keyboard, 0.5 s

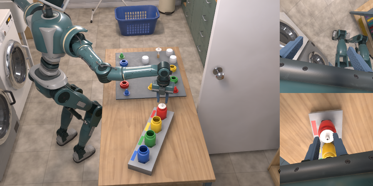R 119 1062 1091, 1 100 -2, 98 -2 -22, 33. L -607 940 1970, 1 100 0, 71 0 -70, 110. Base. Camera 2017, 0 68 73, 100 0 0

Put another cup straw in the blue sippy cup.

R> d2 r5 w107 z3
